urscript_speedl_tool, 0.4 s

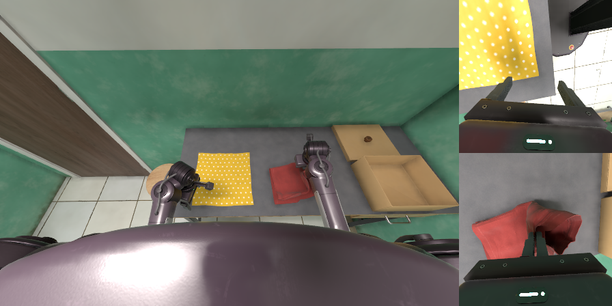R 363 656 331, 27 95 16, 96 -26 -4, 4. L -159 669 192, -2 100 -7, -25 -7 -96, 96. Base. Head 0 58. Camera 772, 0 85 53, 100 0 0

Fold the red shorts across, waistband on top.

speedl(in_tool([-0.004, -0.020, 0.003, -0.11, 0.00, -0.01]), a=5) # right
rq_move(250) # right
speedl(in_tool([0.001, -0.001, 0.000, 0.00, 0.00, 0.00]), a=5) # left
rq_move(32) # left
set_base([0.000, 0.000, 0.000])
set_head([0.00, 0.00])
